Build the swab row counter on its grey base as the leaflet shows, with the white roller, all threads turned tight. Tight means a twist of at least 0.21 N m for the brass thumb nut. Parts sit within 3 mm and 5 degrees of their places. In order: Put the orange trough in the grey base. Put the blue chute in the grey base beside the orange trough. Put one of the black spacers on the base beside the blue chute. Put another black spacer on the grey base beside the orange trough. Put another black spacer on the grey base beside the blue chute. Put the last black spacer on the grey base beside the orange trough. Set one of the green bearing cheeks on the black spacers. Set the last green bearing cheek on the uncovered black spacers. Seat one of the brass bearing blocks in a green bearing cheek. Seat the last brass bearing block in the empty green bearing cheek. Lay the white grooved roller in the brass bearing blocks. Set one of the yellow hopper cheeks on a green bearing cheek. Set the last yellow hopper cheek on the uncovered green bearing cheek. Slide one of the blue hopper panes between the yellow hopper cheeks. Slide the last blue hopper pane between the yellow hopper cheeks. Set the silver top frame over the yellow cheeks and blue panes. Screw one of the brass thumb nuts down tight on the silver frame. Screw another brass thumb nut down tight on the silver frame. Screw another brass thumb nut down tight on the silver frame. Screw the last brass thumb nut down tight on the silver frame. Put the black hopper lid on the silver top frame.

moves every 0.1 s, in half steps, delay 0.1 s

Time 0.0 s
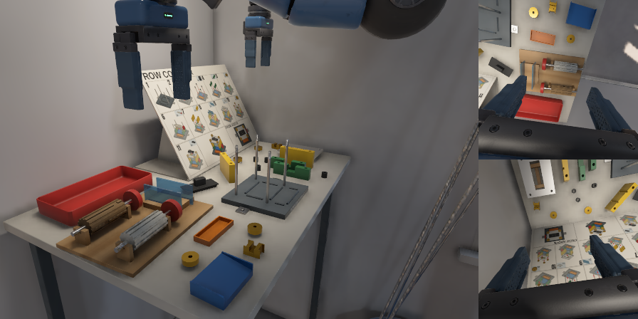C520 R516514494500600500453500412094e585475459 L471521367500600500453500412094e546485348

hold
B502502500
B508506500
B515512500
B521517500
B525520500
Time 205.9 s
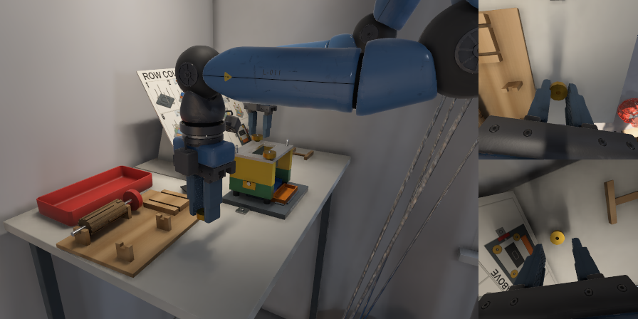C520 R519569497500600500579500439043e582492451 L489564374500600499585500447026e559500335

L528448583502442499500
L528446583502442499500
L527446585502442499500
L527448585500442500500
L526448584500444500500
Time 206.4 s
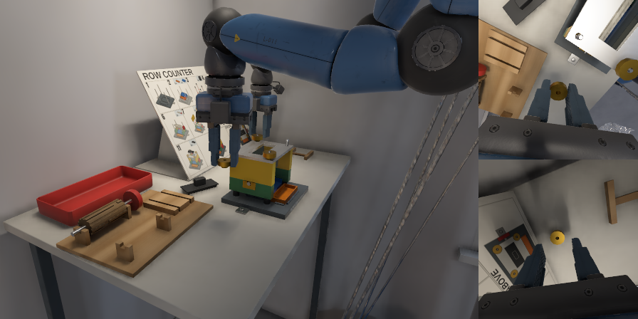C520 R519569497500600500579500439043e582492451 L496551395500600500600500495026e554500340

L524454576502448499500
L520468564502456499500
L513496538499472498500
L506518515500488500500
L502516504
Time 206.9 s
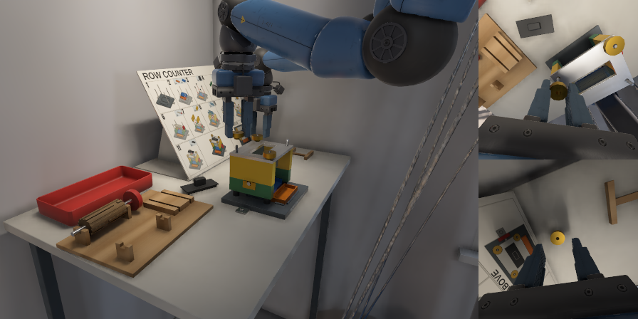C520 R519569497500600500579500439043e582492451 L501546409500600499596500528026e550499347

L500504500
hold
L500500500
hold
L500502500
L497506499
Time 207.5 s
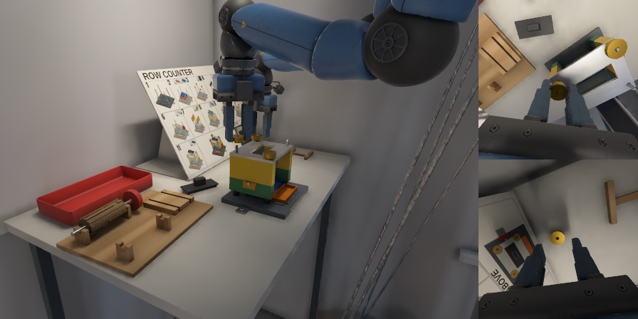C520 R519569497500600500579500439043e582492451 L501547409500600500596500528026e550499347

L497508499
L500508500
L502508499
L502510499
L500510500
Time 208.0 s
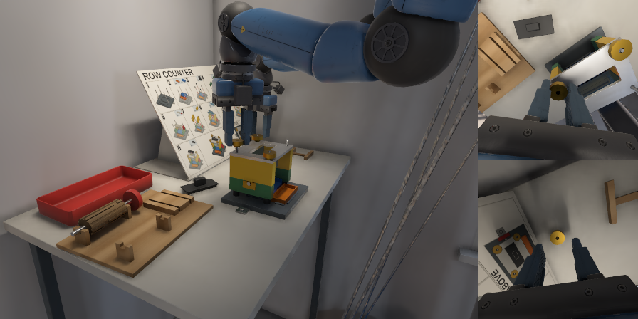C520 R519569497500600500579500439043e582492451 L500550409500600500596500528026e550499346

L500510500
L500510500
L502508499502500499504
L500500500500500500500
hold
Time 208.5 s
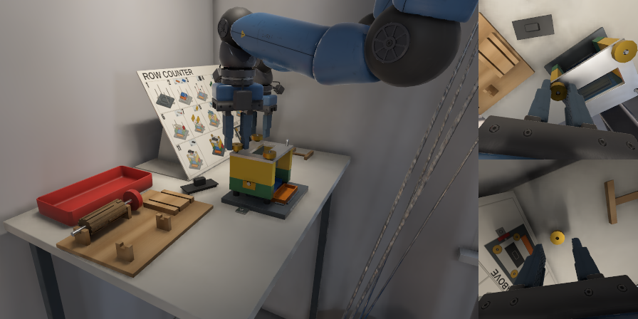C520 R519569497500600500579500439043e582492451 L500551409500600500596500528025e550499346

hold
hold
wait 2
L502500499500548500500
L502500499500596500500
L502500499500612500500
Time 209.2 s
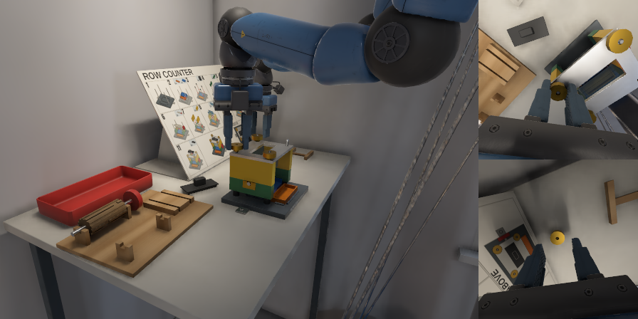C520 R519569497500600500579500439043e582492451 L500551409500600500600500492025e550499346

L502500499500612500500
L502500499500612500500
L502500499500612500500
L502500499500614500500
L501500497500614500500
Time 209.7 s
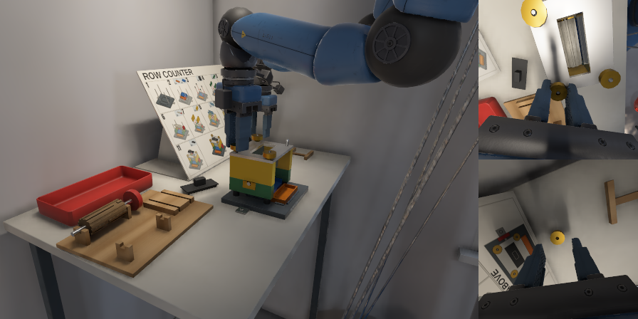C520 R519569497500600500579500439043e582492451 L501551408500600500539500408025e550499346

L501500497500612500500
L501500497500612500500
L501500497500612500500
L501500497500614500500
L499500498500614500500
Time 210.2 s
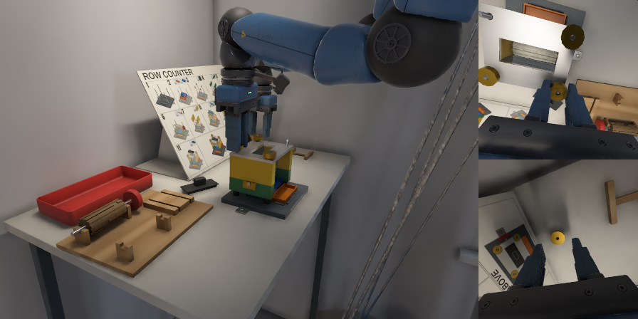C520 R519569497500600500579500439043e582492451 L501551408500600500429500430025e550499346

L500500500500612500500
L500500500500612500500
L500500500502612499500
L500500500502614499500
L500500500500614500500
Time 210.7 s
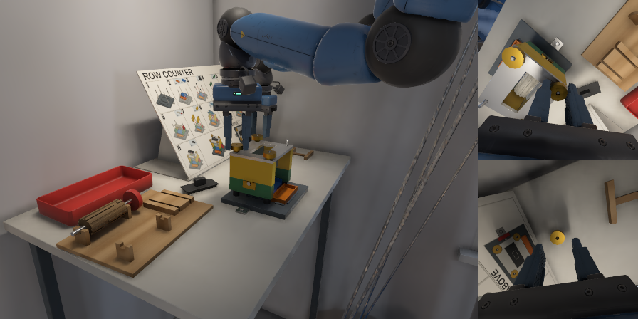C520 R519569497500600500579500439043e582492451 L500551408500600500405500530025e550499346

L500500500500612500500
L500500500500612500500
L500500500500612500500
L500500500500612500500
L500500500500614500500
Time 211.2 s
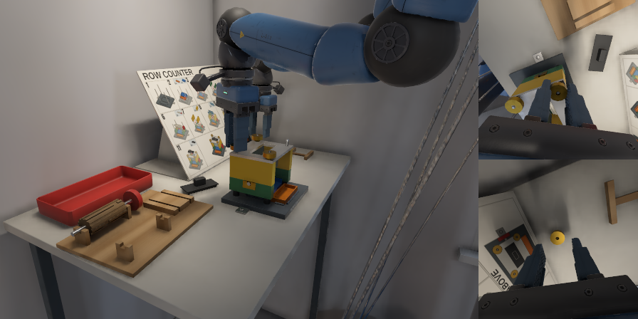C520 R519569497500600500579500439043e582492451 L500551408500600500482500598025e550499346

L503500501500614500500
L503500501502612499500
L503500501502604499510
L502500499500566500500
L502500499500524500500
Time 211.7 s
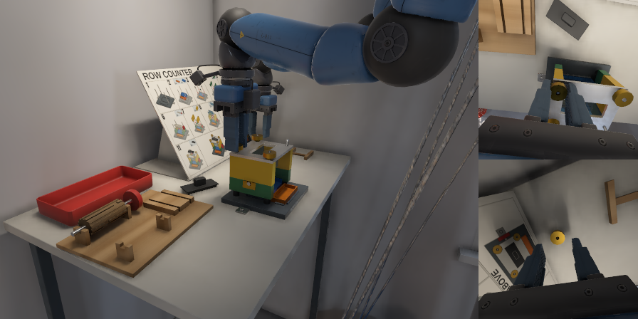C520 R519569497500600500579500439043e582492451 L500551409500600500560500580025e550499346

hold
hold
hold
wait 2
L502498499500452500500
L502498499500406500500
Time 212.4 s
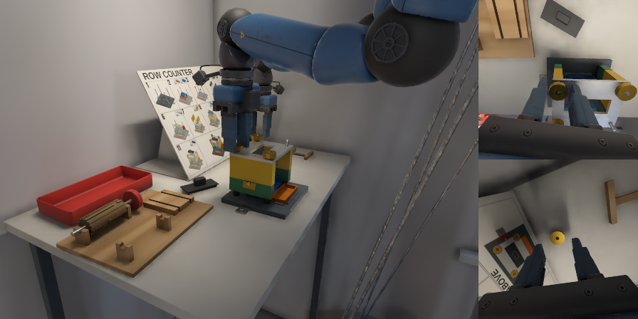C520 R519569497500600500579500439043e582492451 L500552408500600500557500582035e550499346

L502500499500392500500
L500500500500390500500
L500500500500390500500
L500500500500392500500
L500500500500390500500
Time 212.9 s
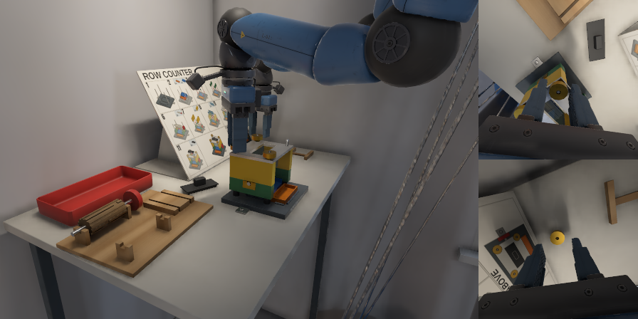C520 R519569497500600500579500439043e582492451 L500552408500600500449500586035e550499346

L500498500500390500500
L500498500500390500500
L502500499499390498500
L502500499499390498500
L500500500500390500500
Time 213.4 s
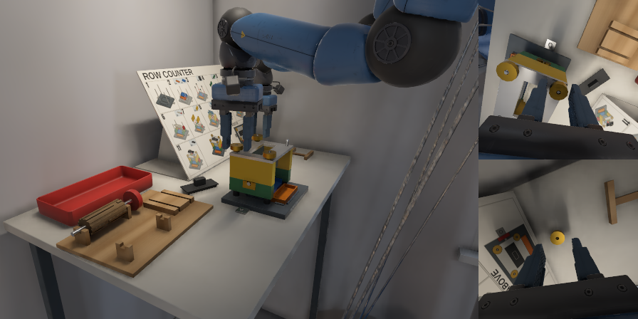C520 R519569497500600500579500439043e582492451 L501551408501600500400501508035e550499346

L500500500500392500500
L500498500500392500500
L500498500499390498500
L500500500499390498500
L500500500500390500500
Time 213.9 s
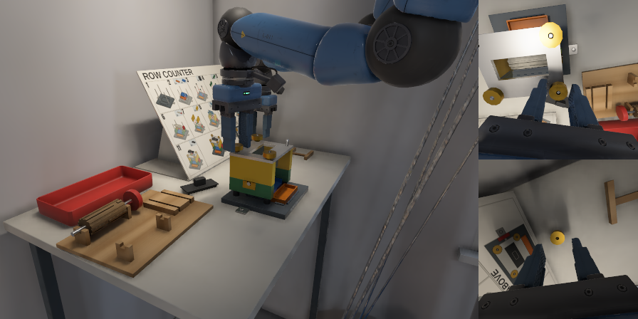C520 R519569497500600500579500439043e582492451 L500551408501600500444501417035e550499346

L500500500498390501500
L500500500500390500500
L500498500500390500500
L502500499500390500500
L500500500500392500500
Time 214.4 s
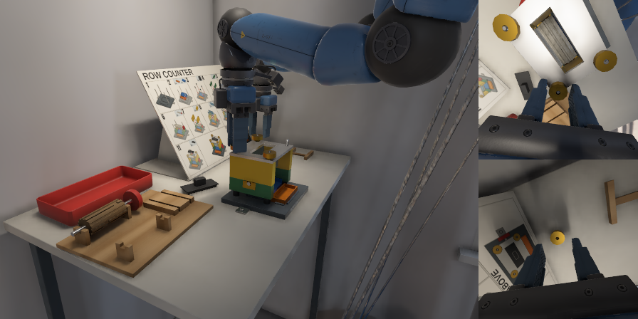C520 R519569497500600500579500439043e582492451 L500551408500600500545500411035e550499346

L500500500500392500500
L500498500500390500500
L502500499500390500500
L502500499500398500494
L500500500500438500500
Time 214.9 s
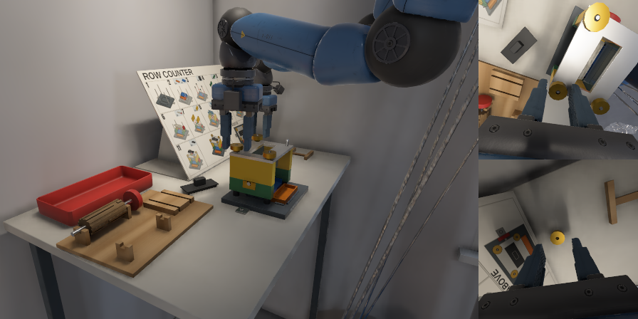C520 R519569497500600500579500439043e582492451 L501552408500600500600500504035e550499346

L500498500500480500494
hold
L500500500500500500494
hold
L502500499500500500494
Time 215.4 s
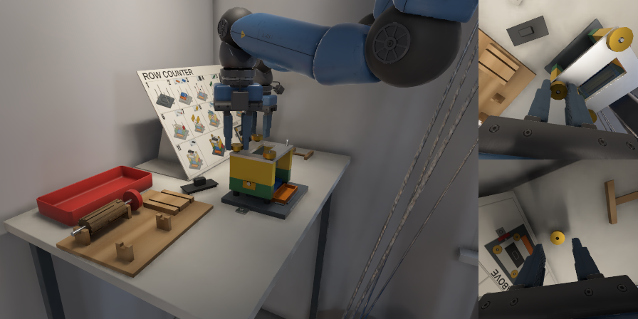C520 R519569497500600500579500439043e582492451 L500551408500600500599500513026e550499346

hold
L502500499500508500494
L502500499500546500500
L502500499500588500500
L502500499500608500500
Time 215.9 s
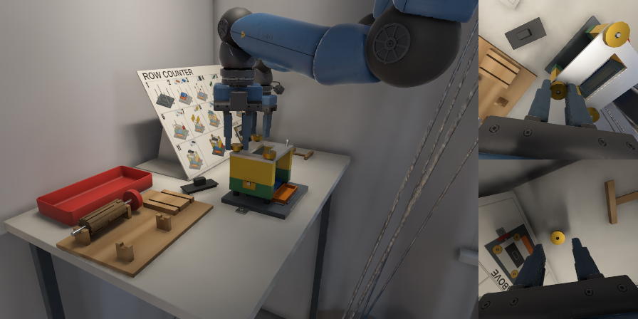C520 R519569497500600500579500439043e582492451 L500551408500600500597500478025e550499346

L502500499500610500500
L502500499500610500500
L502500499500610500500
L502500499500610500500
L502500499500610500500
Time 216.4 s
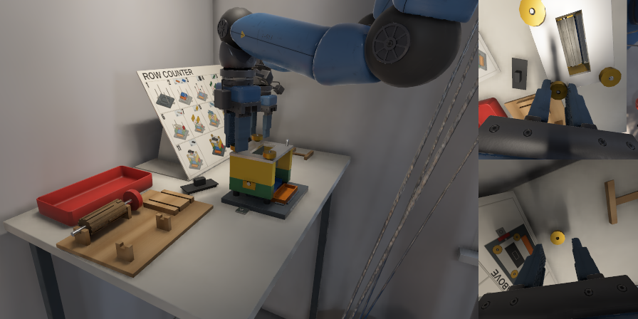C520 R519569497500600500579500439043e582492451 L500551408500600500529500404025e550499346

L502500499500610500500
L502500499500610500500
L502500499500612500500
L502500499500610500500
L502500499500610500500
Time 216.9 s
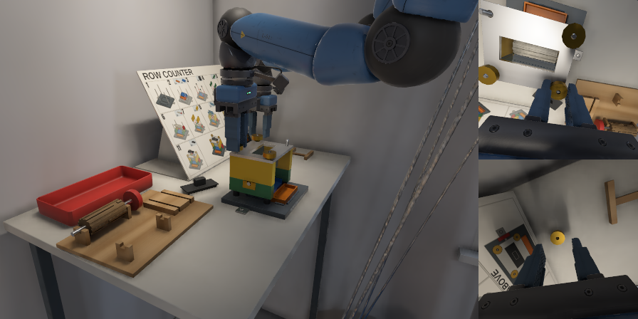C520 R519569497500600500579500439043e582492451 L500551408500600500438500421025e550499346

L502500499500610500500
L502500499500610500500
L502500499500610500500
L502500499500610500500
L502500499500610500500
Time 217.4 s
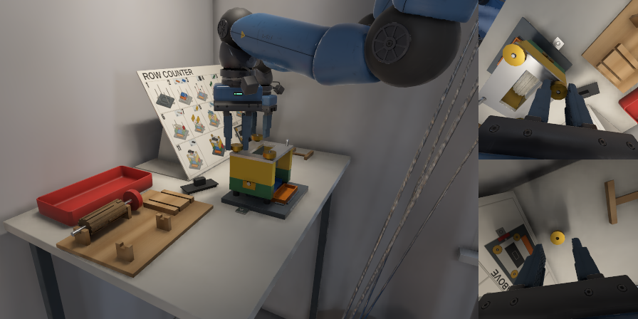C520 R519569497500600500579500439043e582492451 L500551408500600500401500515025e550499346

L502500499502610499500
L502500499502610499500
L502500499500610500500
L502500499500610500500
L502500499500608500500
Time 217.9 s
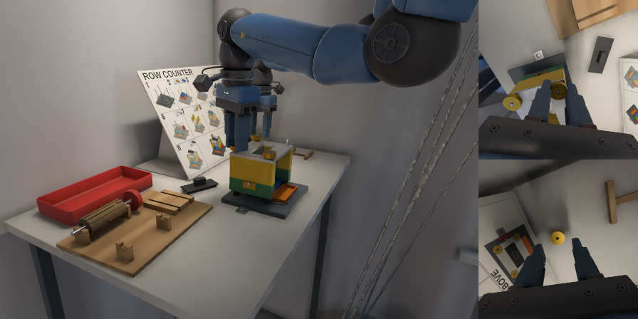C520 R519569497500600500579500439043e582492451 L500552408500600500465500594025e550499346

L502500499500610500500
L502500499500610500500
L502500499500602500510
L502500499500564500500
hold
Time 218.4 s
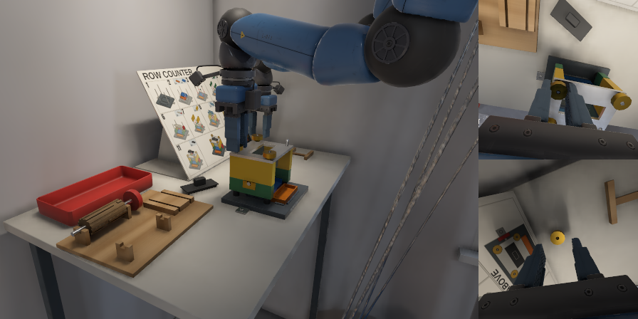C520 R519569497500600500579500439043e582492451 L500552408500600500560500580025e550499346

hold
L500500500500500500500
hold
hold
hold
hold
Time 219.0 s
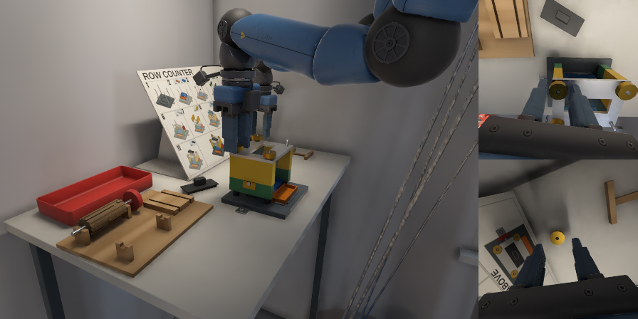C520 R519569497500600500579500439043e582492451 L500552408500600500562500579035e550499346

L500498500500452500500
L500498500500406500500
L500500500500392500500
L500500500500392500500
L502500499500390500500
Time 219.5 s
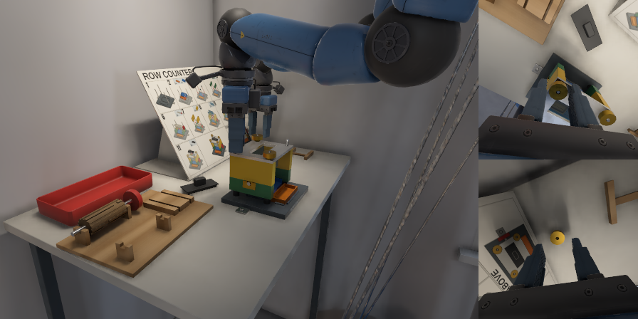C520 R519569497500600500579500439043e582492451 L500552408501600500489500599035e550499346

L502500499500390500500
L500500500500390500500
L500498500500390500500
L500498500500392500500
L500500500499392498500
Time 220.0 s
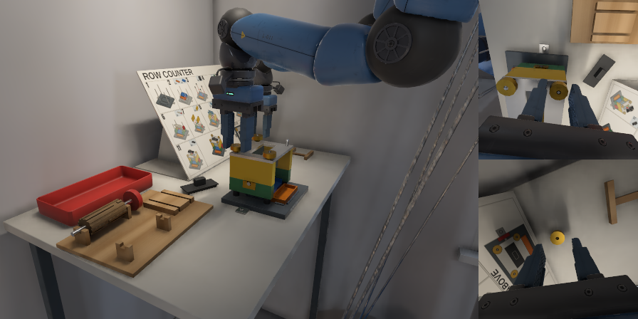C520 R519569497500600500579500439043e582492451 L500552408500600501408500539035e550499346

L500500500499390498500
L500500500500390500500
L500500500500390500500
L502500499499390498500
L500498500499390498500
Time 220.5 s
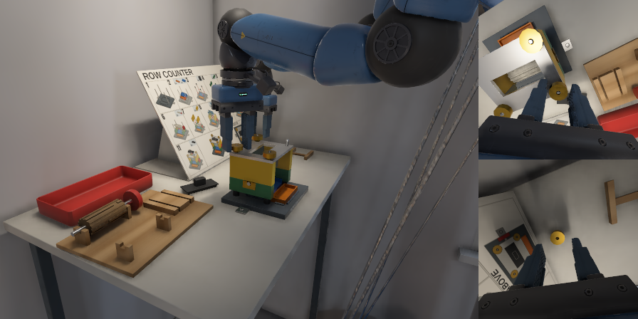C520 R519569497500600500579500439043e582492451 L501552408501600500421501439035e550499346

L500498500500390500500
L500500500498390501500
L500500500500390500500
L500500500500392500500
L502500499500392500500
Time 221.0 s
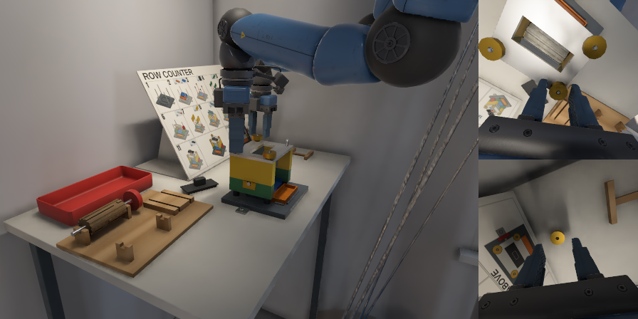C520 R519569497500600500579500439043e582492451 L500552408500600500524500403035e550499346

L500500500500390500500
L500500500500390500500
L500498500500390500500
L502498499500390500500
L500500500500390500500
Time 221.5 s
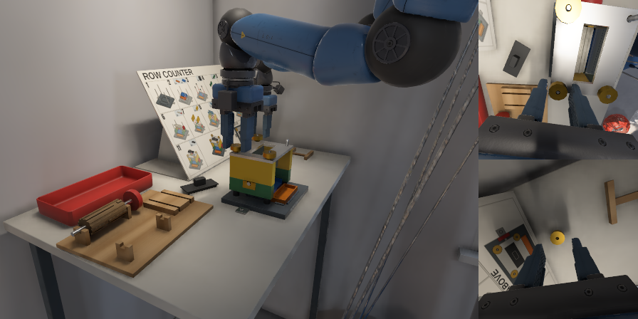C520 R519569497500600500579500439043e582492451 L500552408500600500593500464035e550499346

L500500500500398500494
L500500500500438500500
L502500499500480500494
hold
L500498500500500500494
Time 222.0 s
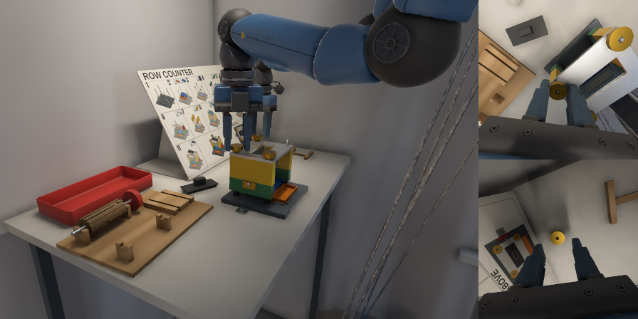C520 R519569497500600500579500439043e582492451 L500552408500600500599500512026e550499346

hold
L502498499500500500494
hold
L502498499500508500494
L502498499500548500500
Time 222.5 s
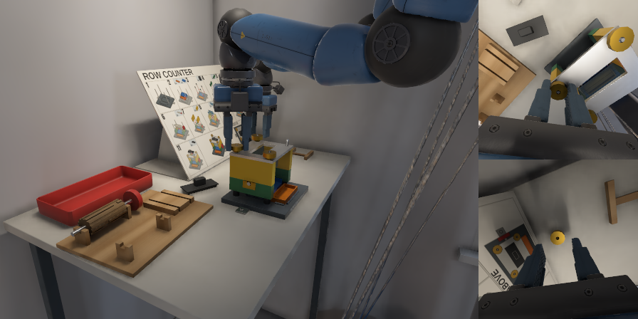C520 R519569497500600500579500439043e582492451 L500552408500600500600500505025e550499346

L502500499500588500500
L502498499500606500500
L502498499500610500500
L502498499500610500500
L502498499502610499500
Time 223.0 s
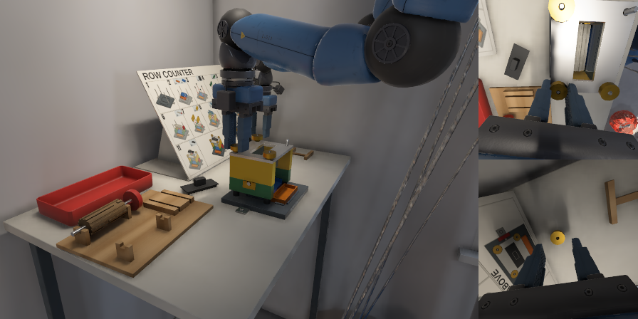C520 R519569497500600500579500439043e582492451 L500552408500600500565500424025e550499346

L502500499502610499500
L502500499500610500500
L502498499500610500500
L502498499500610500500
L502498499500610500500
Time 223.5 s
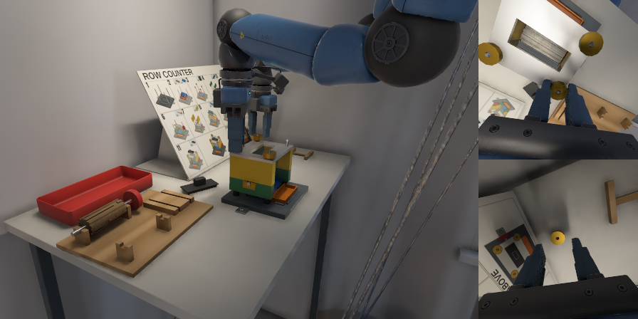C520 R519569497500600500579500439043e582492451 L500552408500600500465500406025e550499346

L502498499500608500500
L502500499500610500500
L502500499502610499500
L502498499502610499500
L502498499500610500500
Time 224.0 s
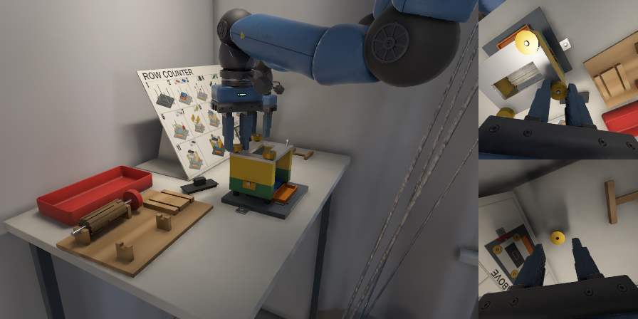C520 R519569497500600500579500439043e582492451 L500552408500600500401500484025e550499346

L502498499500610500500
L501498497500610500500
L501500497502610499500
L501500497502610499500
L501498497500608500500
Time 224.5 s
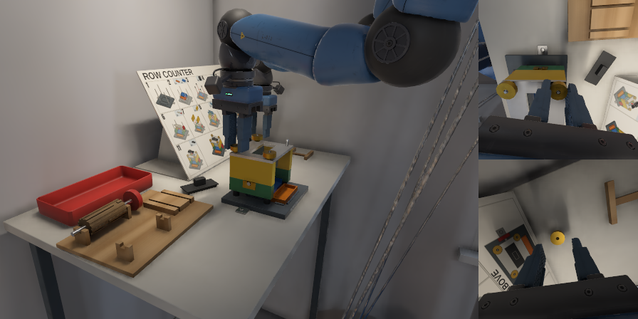C520 R519569497500600500579500439043e582492451 L500552408501600500438500578025e550499346

L502498499500608500500
L502498499500610500500
L500498500500610500500
L500500500502610499500
L500500500502602499510
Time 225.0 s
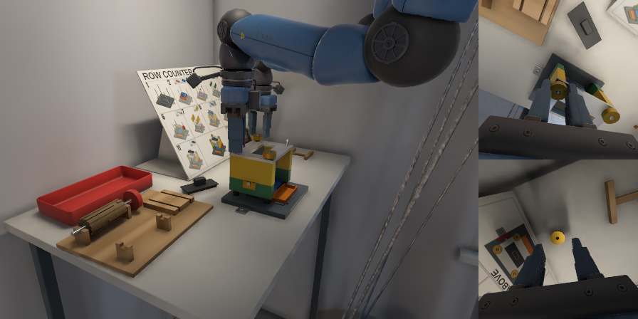C520 R519569497500600500579500439043e582492451 L500552408501600500546500589025e550499346

L500498500503564501500
hold
L500498500500504500500
L502500499
hold
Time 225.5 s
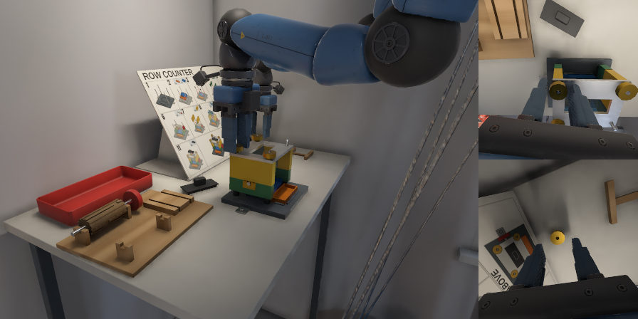C520 R519569497500600500579500439043e582492451 L500552408500600500562500578035e550499346

hold
hold
hold
L499500498500452500500
L500500500500406500500
L500498500500392500500
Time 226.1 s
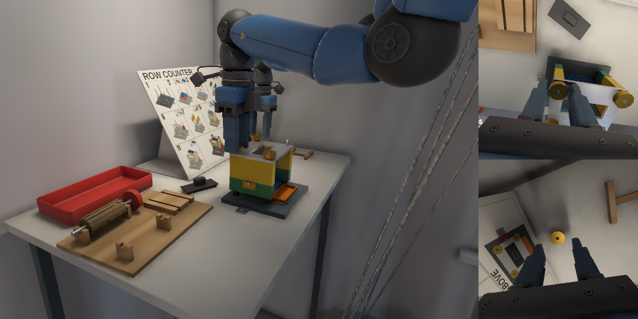C520 R519569497500600500579500439043e582492451 L500552408500600500521500598035e550499346

L500498500500390500500
L500500500500390500500
L500500500500390500500
L502500499500390500500
L502500499500390500500
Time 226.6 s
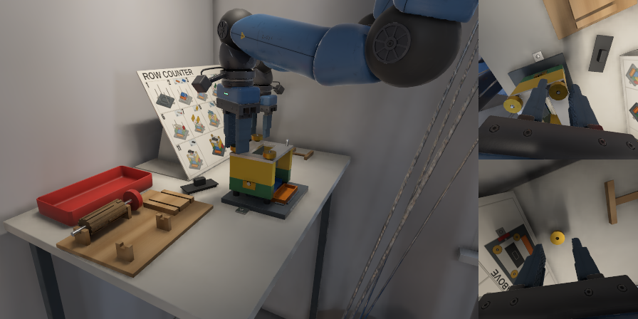C520 R519569497500600500579500439043e582492451 L500552408500600500425500566035e550499346

L500498500499390498500
L500498500499392498500
L500500500500390500500
L500500500500390500500
L500500500500392500500
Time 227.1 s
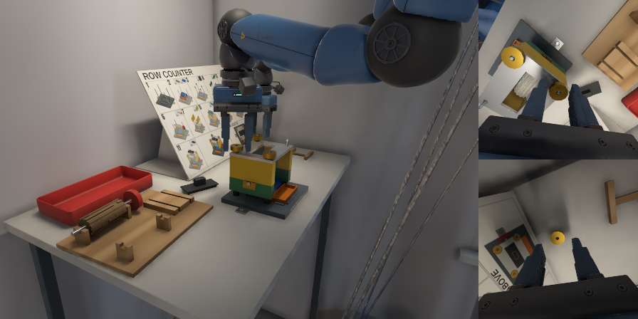C520 R519569497500600500579500439043e582492451 L500552408500600500406500467035e550499346

L500500500500392500500
L502500499499390498500
L502498499499390498500
L500498500500390500500
L500500500500390500500
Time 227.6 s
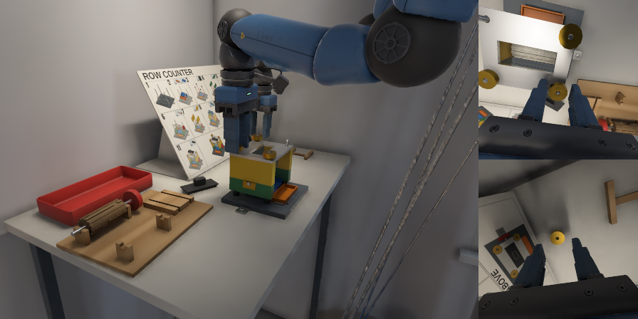C520 R519569497500600500579500439043e582492451 L500552408500600500482500402035e550499346

L500500500500390500500
L500500500500390500500
L500500500500390500500
L500500500500392500500
L500498500500392500500
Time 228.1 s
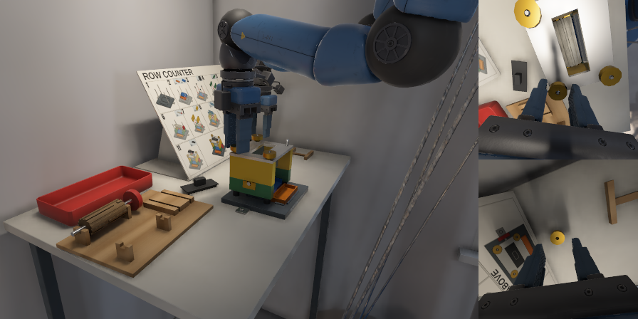C520 R519569497500600500579500439043e582492451 L500552408500600500577500436035e550499346

L500498500499390498500
L500500500499390498500
L500500500500398500494
L500500500500438500500
L502500499500480500494
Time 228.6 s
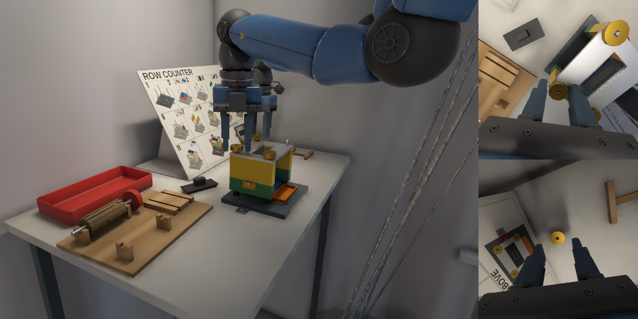C520 R519569497500600500579500439043e582492451 L500552408501600500599499510035e550499346

hold
L500498500500500500494
L500498500500500500494
L500500500500500500494
hold
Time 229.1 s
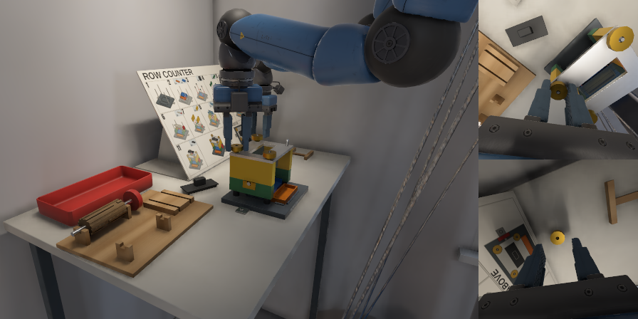C520 R519569497500600500579500439043e582492451 L500552408501600500599499512026e550499346

L502500499500508500500
L502500499500546500494
L502500499500588500500
L502500499501606502500
L502500499501610502500
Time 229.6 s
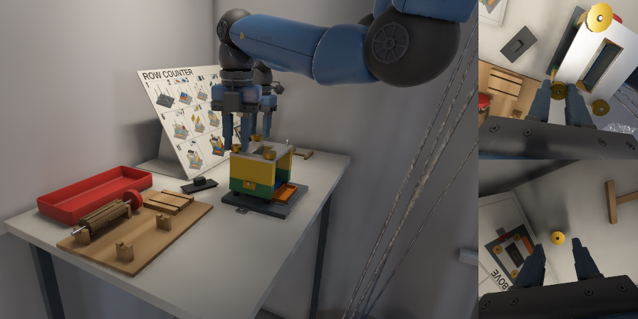C520 R519569497500600500579500439043e582492451 L500552408500600500585500448025e550499346

L502500499500610500500
L502500499500610500500
L502500499500610500500
L502500499500610500500
L502500499502610499500
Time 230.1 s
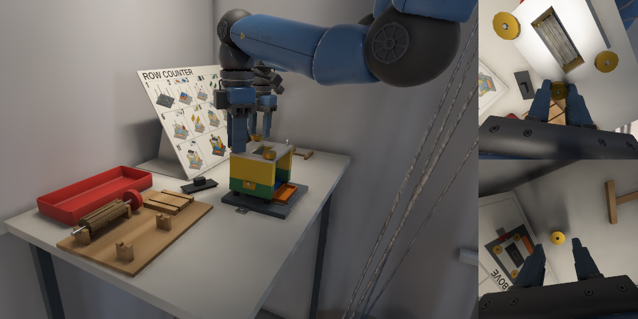C520 R519569497500600500579500439043e582492451 L500552408500600500507500400025e550499346

L502500499502610499500
L502500499500610500500
L502500499500610500500
L502500499502610499500
L502500499502608499500
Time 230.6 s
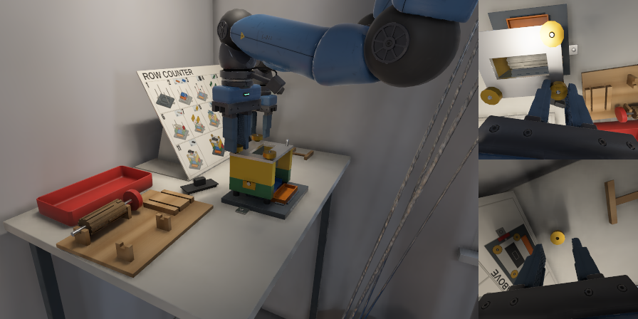C520 R519569497500600500579500439043e582492451 L500552408500600500416500445025e550499346

L502500499500610500500
L502500499500610500500
L502500499500610500500
L502500499500610500500
L502500499502610499500
